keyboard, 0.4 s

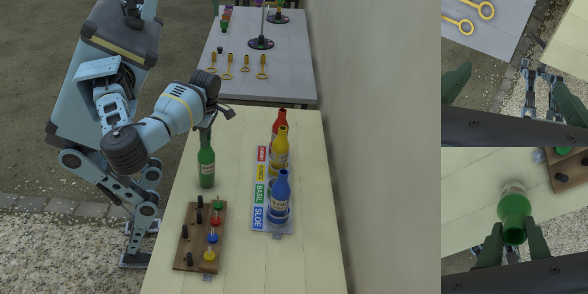R -43 755 972, -1 100 0, -29 0 -96, 28. L -18 566 1651, 0 100 0, 6 0 -100, 110. Base. Camera 945, 0 63 78, 100 -1 0

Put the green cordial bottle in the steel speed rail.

R> d1 r18 x6
